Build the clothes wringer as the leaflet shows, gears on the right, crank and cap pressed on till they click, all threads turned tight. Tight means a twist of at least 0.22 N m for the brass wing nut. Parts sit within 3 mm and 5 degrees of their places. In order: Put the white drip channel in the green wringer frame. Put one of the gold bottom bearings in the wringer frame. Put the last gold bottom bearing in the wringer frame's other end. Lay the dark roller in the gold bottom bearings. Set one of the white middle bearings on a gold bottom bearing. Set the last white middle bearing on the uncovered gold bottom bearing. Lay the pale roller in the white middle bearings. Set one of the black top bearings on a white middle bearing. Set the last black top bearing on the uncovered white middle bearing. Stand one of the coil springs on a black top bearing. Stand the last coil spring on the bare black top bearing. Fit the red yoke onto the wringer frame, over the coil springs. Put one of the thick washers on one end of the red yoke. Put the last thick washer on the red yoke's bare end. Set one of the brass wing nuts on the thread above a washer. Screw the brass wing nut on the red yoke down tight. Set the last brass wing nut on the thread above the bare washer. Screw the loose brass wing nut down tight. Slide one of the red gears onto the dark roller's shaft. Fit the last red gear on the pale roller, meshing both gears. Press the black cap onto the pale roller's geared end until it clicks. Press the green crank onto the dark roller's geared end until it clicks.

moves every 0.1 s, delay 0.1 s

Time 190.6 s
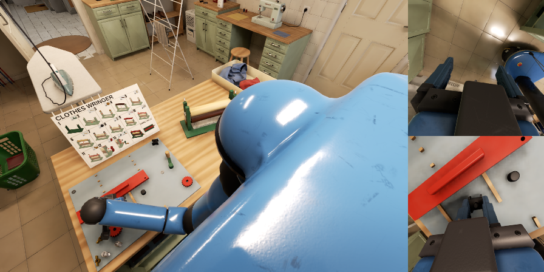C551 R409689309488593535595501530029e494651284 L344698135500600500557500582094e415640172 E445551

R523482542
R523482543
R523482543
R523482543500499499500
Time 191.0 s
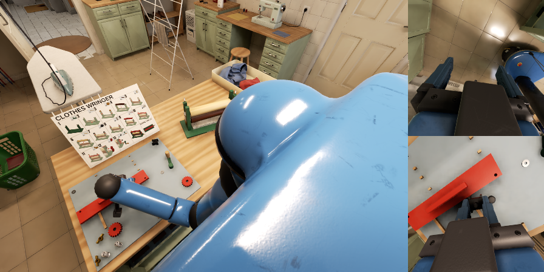C551 R418680327487593535595501531029e499652288 L344698135500600500557500582094e415640171 E445551

R523482542
R523482542
R523482543501500500500
R523482543501499500500
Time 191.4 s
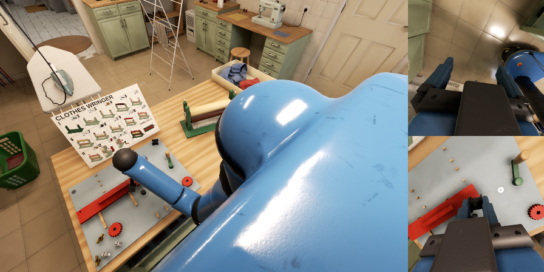C551 R428673346488593535595500532029e500652293 L344698135500600500557500582094e415640172 E445551

R523482542
R523482543
R523482543500499500500
R523482542
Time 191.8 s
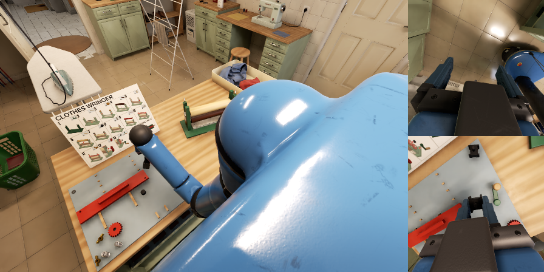C551 R438665365487593535594501534029e499650300 L344698135500600500557500582094e415640171 E445551

R523482542
R523482542
R523482543
R523482543501499500500
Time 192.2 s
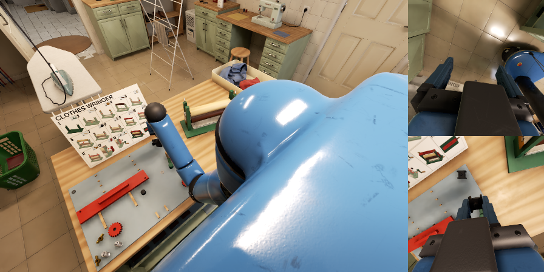C551 R448657384487593535594501535029e497647312 L344698135500600500557500582094e415640171 E445551

R523482542
R523482542500499500500
R523482542
R524482542
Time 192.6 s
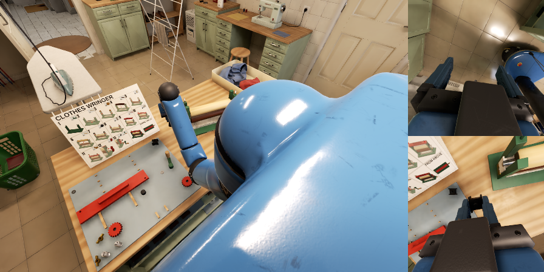C551 R459649404486593534593501536029e497640326 L344698135500600500557500582094e415640171 E445551

R523482542
R522482541501499500500
R520484535
R516487527
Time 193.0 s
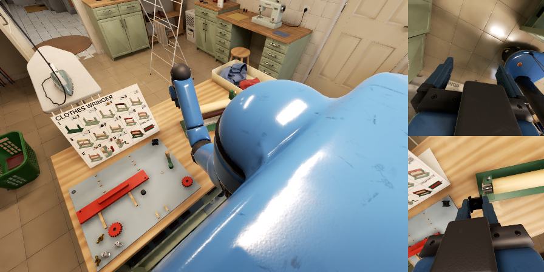C551 R469641422486593534593501537029e499631340 L344698135500600500557500582094e415640171 E445551

R508493515
hold
hold
R500499499
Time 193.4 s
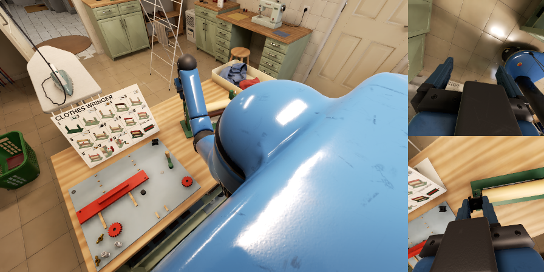C551 R473638430485593535593501537029e501627345 L344698135500600500557500582094e415640171 E445551

R500502500
R501513500500500499500
R501522499
R501520498500499500500
